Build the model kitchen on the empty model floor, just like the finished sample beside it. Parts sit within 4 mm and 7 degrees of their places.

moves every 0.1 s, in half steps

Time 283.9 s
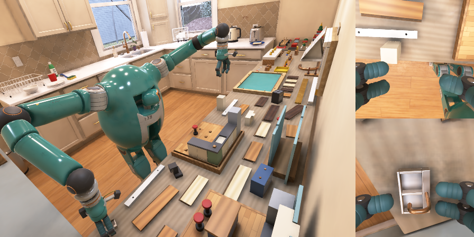C531 R418657341500600500556500417043t500469629i512529631m488529630e363558373 L555591513500600500443500418053t500535633i512465635m488465635e529554580

R500514500
hold
hold
Rt500506500i500496500m500496500
Rt500512500i500488500m500488500
Rt500503500i500498500m500499500
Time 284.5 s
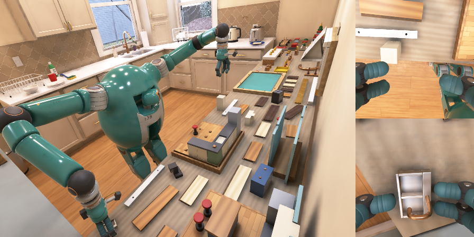C531 R418658341500600500556500417035t500474629i512526631m488526631e364558372 L555591513500600500443500418053t500535633i512465635m488465635e529554580

Rt500501500i500498500m500498500
Rt500497499i500499499m500499499
Rt500501499i500496499m500496499
Rt500502499i500495499m500495499
Rt500505500i500495500m500496500
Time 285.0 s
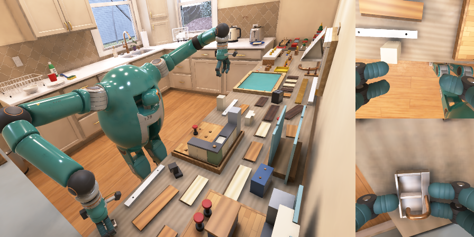C531 R418658341500600500556500417029t500475629i512521631m488522630e364558372 L555591513500600500443500418053t500535633i512465635m488465635e529554580

Rt500500501i500500501m500501500
Rt500502500i500499500m500499500
Rt500505497i500497498m500497498
Rt500506497i500496498m500496499
hold
Rt500507497i500494498m500495498
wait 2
R502486499
R504468502500498500500
R518442512
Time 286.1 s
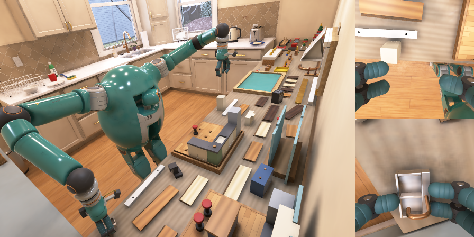C531 R419655341500600500557500418029t500476630i512522631m488522630e363558373 L555591513500600500443500418053t500535633i512465635m488465635e529554580

R534422525500496500500
R562408540500494500500
R582406555500492500500
R596414565501492502500
R601428569503492501500e568474482
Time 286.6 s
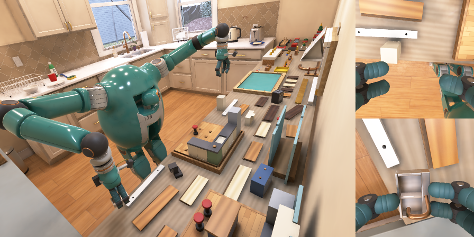C531 R436631353500600499561499421029t500476630i512522631m488522630e366553373 L555591513500600500443500418053t500535633i512465635m488465635e529554580

R601454569502492499500e577472486
R601478569500490500500
R602494571501490502500
R604496570502492499500
R602500568502492499500e604488503
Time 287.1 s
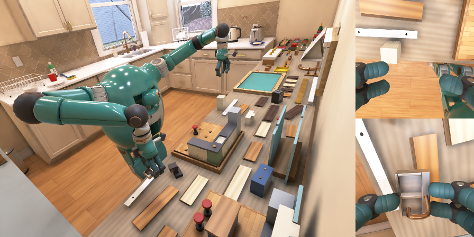C531 R465625372499600500568500426029t500476630i512522631m488522630e392548369 L555591513500600500443500418053t500535633i512465635m488465635e529554580

R602500568500490500500e607490511
R602500568499490498500e607494518
R601500569501492497500e603498526
R601500569502492499500e606504534
R602498568500490500500e604506542
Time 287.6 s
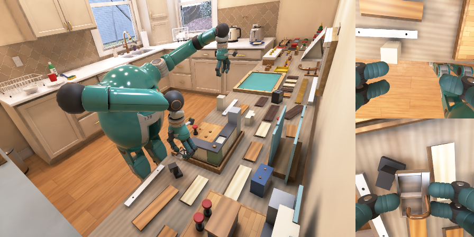C531 R493625391500600500574500432029t500476630i512522631m488522630e422547375 L555591513500600500443500418053t500535633i512465635m488465635e529553580

R604502570500490500500
R604500570499490498500
R602498568499490498500
R600500567501492497500
R589504563501492497500
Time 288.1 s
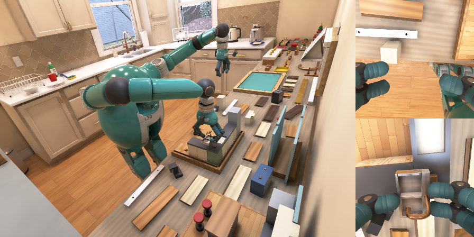C531 R521625410500600500580501439029t500476630i512522631m488522630e450553392 L555591513500600500443500418053t500535633i512465635m488465635e529554580

R573506549499492498500
R552514533
R530520518
R515514507
hold
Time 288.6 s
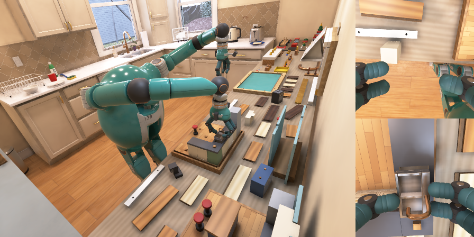C531 R534628418500600500582500442029t500476630i512522631m488522630e461559404 L555591513500600500443500418053t500535633i512465635m488465635e529554580

hold
hold
R499502498501498494500m500495499e494488492
R499506498502498489500e482486478
R497506499501500484500
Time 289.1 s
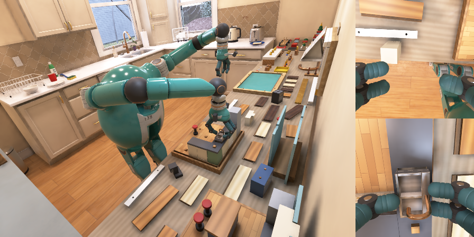C531 R534629418506600501582496443029t500476630i512522631m488522631e459557401 L555591513500600500443500418053t500535633i512465635m488465635e529554580

R497506499502500482500
R498506501503500486500
R500510500503500493500
R499508498
R493504497
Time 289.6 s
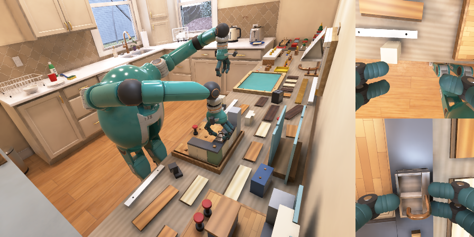C531 R533631418514599502581490443029t500476630i512522631m488522631e455557396 L555591513500600500443500418053t500535633i512465635m488465635e529554580

R493502497499500503500
R497502499498500511500
R503506501497500517500
R503506501498500518500
R503506501499500516500
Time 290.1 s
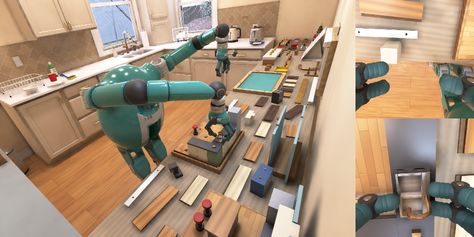C531 R533632418502600501582499443029t500476630i512522631m488522631e459559400 L555591513500600500443500418053t500535633i512465635m488465635e529554580

R503508501
R501510502
R500506500
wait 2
Rt500504498i500497498m500497499
Rt500501500i500499500m500499500
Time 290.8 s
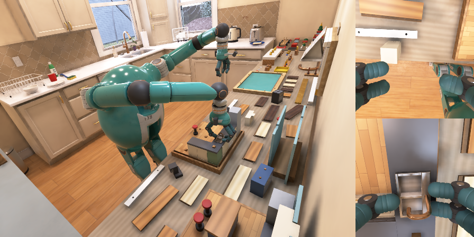C531 R533634418500600500582500443029t500476630i512522631m488522631e460561402 L555591513500600500443500418053t500535633i512465635m488465635e529554580

Rt500499500i500501500m500501500
Rt500497500i500503500m500503500
Rt500495500i500505500m500505500
Rt500494500i500507500m500507500
Rt500496500
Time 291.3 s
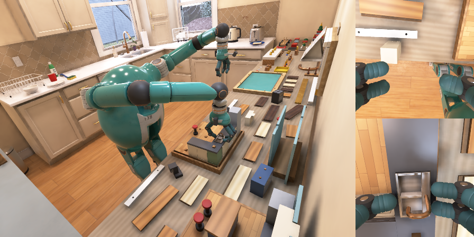C531 R533634418501600500582500443037t500471630i512526631m488526631e460561402 L555591513500600500443500418053t500535633i512465635m488465635e529554580

hold
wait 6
Lt500502501i500499501m500499501
Lt500510508i500491507m500491507
Lt500524513i500477512m500477512
Lt500530512i500469511m500469511
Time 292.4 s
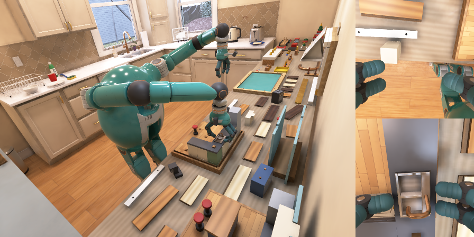C531 R533634418501600500582500443043t500469630i512529631m488529631e460561402 L555591513500600500443500418072t500545640i512455641m488455642e529554580

Lt500527506i500472505m500472505
Lt500518500i500486501m500486501
Lt500510499i500492499m500492499
hold
Li500497500
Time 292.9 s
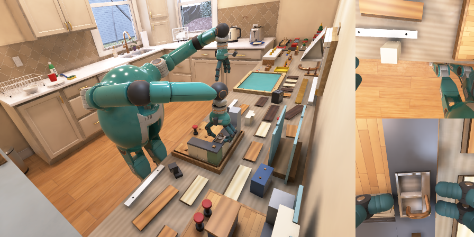C531 R533634418501600500582500443043t500469630i512529631m488529631e460561402 L555591513500600500443500418126t500575646i512427646m488427646e529554580

hold
R500494500 L498502501500504500500t500492500i500509500m500509500
R498482501 L495508506500512500500t500488500i500513500m500513500
R498460501500498500500 L491516516500526500500t500489500m500512500
R497436499 L487528526500544500500t500491500i500511500m500511500
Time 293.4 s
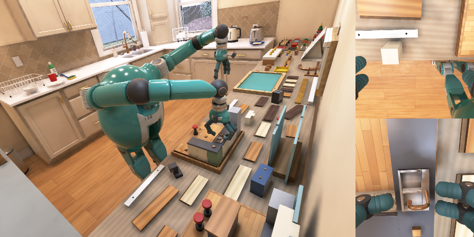C531 R533629418501600500582500443043t500469630i512529631m488529631e460558402 L554593514500600500434500424110t500565646i512437647m488438647e528554582

R491418494 L481540532500560500500t500493500i500512500m500512500
R475410485 L477550540500574500500t500494499i500512500m500512500
R454406471 L475558544499580498500t500494499i500511500m500512500
R431406456e432436454 L473562545499584498500t500493500i500512500m500511500
R413412444e415438447 L472562544500584500500t500492500i500505500m500505500
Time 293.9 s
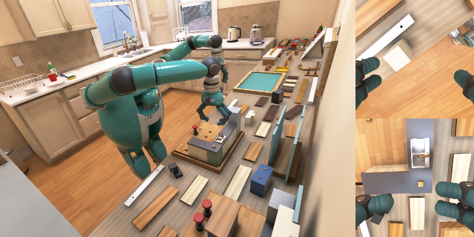C531 R526607413501600500583499444043t500469630i512529631m488529631e449544396 L549605524500600500403500475087t500556645i512451647m488452647e519555594

R401422437 L473562545500584500500t500492500i500505500m500505500
R398442437 L476556543500580500500t500491500i500503500
R397466435 L478546539500572500500t500502500i500501500m500502500
R397486435 L482534530500556500500t500499500i500505500m500505500
R399496434e398498458 L488522518500536500500t500497500i500501500m500501500
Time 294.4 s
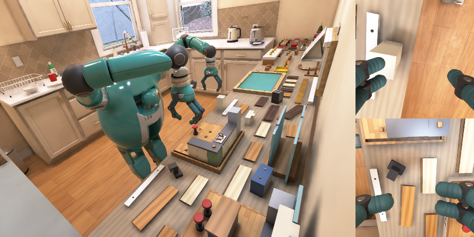C531 R495591394501600500583499444043t500469630i512529631m488529631e421537380 L542621536500600500413500550073t500549646i512458647m488459647e508552603

R399500434e397502467 L495512511500520500500
R397500435e400510471 L499504506500510500500t500495500
R397500435e400514479 Lt500498500i500502500m500501500
R399504434e405518485 Lt500498500i500499500m500499500
R404498438 Li500499500
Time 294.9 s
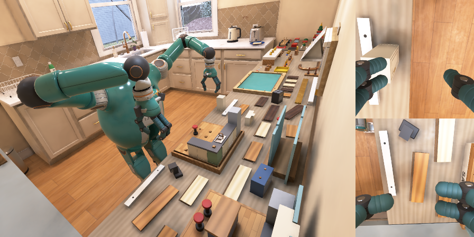C531 R467591376501600500582499443043t500469630i512529631m488529631e392539373 L541623538500600500419500558066t500543646i512460647m488460647e507551603

R414500445 Li500499500m500499500
R432502457
R456502472499500503500
R477500484
hold
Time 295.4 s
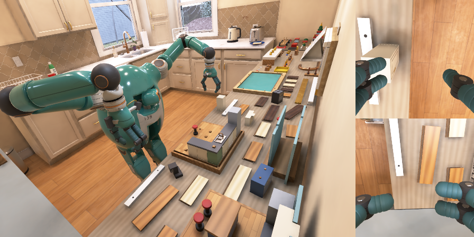C531 R451591366500600500583500444043t500469630i512529631m488529631e377544373 L541623538500600500419500558066t500542646i512459647m488459647e507551603

R499500498
hold
hold
L511500498
L524500493
L547506487500498500500
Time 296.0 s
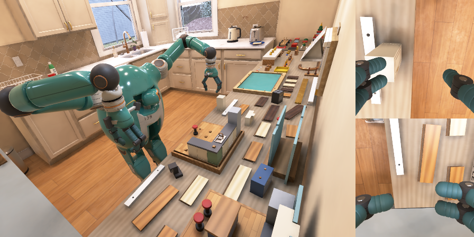C531 R451591366500600500583500444043t500469630i512529631m488529631e377544373 L543623537500600500418500558066t500542646i512459647m488459647e509552602

L562514484
L559530484
L547548487502500499500
L527562494
L510564500t500496500i500504500m500504500
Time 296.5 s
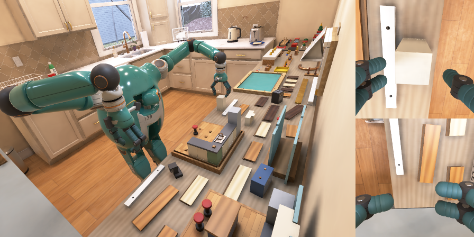C531 R451591366500600500583500444043t500469630i512529631m488529631e377544373 L556633533499600500418499557066t500542646i512459647m488459647e519559596

L503548501t500495500i500505500m500505500
L500532500t500495500
Lt500495500i500505500m500505500
L500504500i500503500m500503500
Lt500490498i500508499m500508499
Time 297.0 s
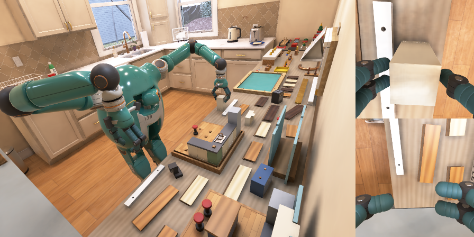C531 R451591366500600500583500443043t500469630i512529631m488529631e377544373 L557640533500600500418500557054t500536646i512465647m488465647e520561595

Lt500495500i500505500m500505500
Lt500495500i500505500m500505500
Lt500500501i500500501m500500501
Lt500491498i500506499m500506499
Lt500483495i500512497m500512497
Lt500481494i500515496m500515496
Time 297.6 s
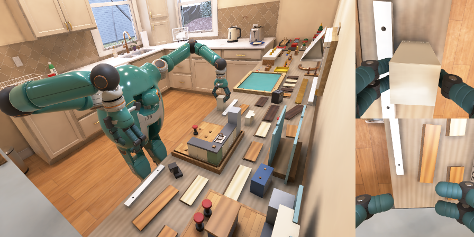C531 R451591366500600500583500443043t500469630i512529631m488529631e377544373 L557640533500600500418500557041t500528645i512471646m488470646e520561595

Lt500484495i500513497m500513497
Li500513497m500514497
Lt500486496m500512497
Li500512498
Lt500487497i500511498m500511498
L500492500t500488497i500510498
L500480500m500510498
L500460493500498500500
L498436480500494500500t500488497i500509498
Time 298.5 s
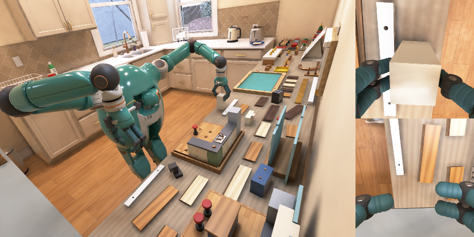C531 R451591366500600500583500443043t500469630i512529631m488529631e377544373 L557636533500600500418500557041t500529645i512471647m488471646e520560595

L499420457500490500500t500489497m500509498e514488478
L503412430498484501500
L504408407498478501500
L504410393501474502500
L503410384501472502500
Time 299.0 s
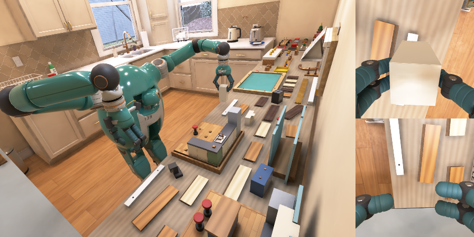C531 R451591366500600500582500443043t500469630i512529631m488529631e377544373 L557612513500600500409500542041t500529645i512471647m488471646e530559582

L503410381500470500500e551486387
L503418381500470500500e539476383
L503434384500472500500
L504454383500472500500
L504478383499470498500
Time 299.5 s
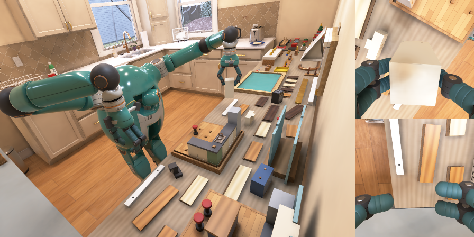C531 R451591366500600500582500443043t500469630i512529631m488529631e377544373 L558592480499600500401499515041t500529645i512471647m488471646e539555549

R500500500 L504494383499470498500
L504500383500472500500
L503500391499474498500
L502500404499476498500
L503500427499482498500
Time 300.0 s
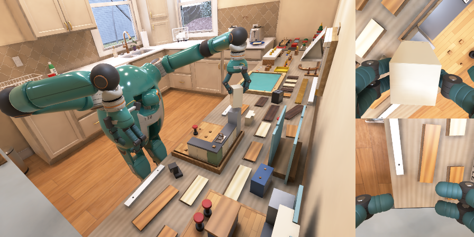C531 R451591366500600500582500443043t500469630i512529631m488529631e377544373 L559591450500600500401500489041t500529645i512471647m488471646e536554518

L503500452499488498500
L503500476499494498500
L502500492
hold
hold
hold
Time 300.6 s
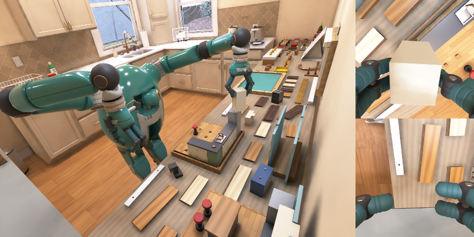C531 R451591366500600500583500444043t500469630i512529631m488529631e377544373 L559592443500600500401500484041t500529645i512471647m488471646e533553510

B499503495
B497507486
B495512476
B493517467
L499498503 B492522458
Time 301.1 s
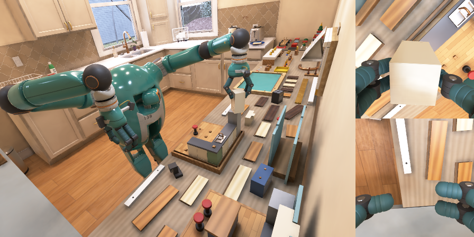C531 R443591369500600500579500438043t500469630i512529631m488529631e370544382 L556592439500600500400500490041t500529645i512471647m488471646e535553508

B491526450
B489530443
B488533438
B488535433
B488536430
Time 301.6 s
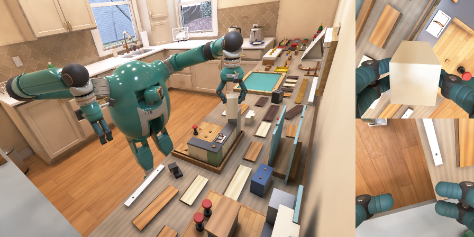C531 R420591384500600500563500422043t500469630i512529631m488529631e351544412 L546591428500600500401500513041t500529645i512471647m488471646e540553499

B487537428
B487538429
B487537429
B488535432
B488533436
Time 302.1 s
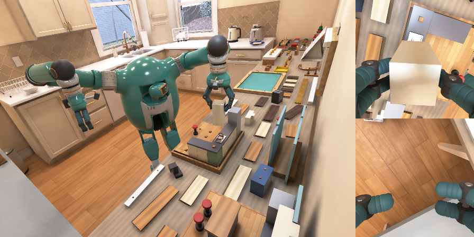C531 R397591409500600500540500408043t500469630i512529631m488529631e338544454 L530591417500600500408500539041t500529645i512471647m488471646e544553487

B489530442
B490527449
B492523456
B493519464
B495514473
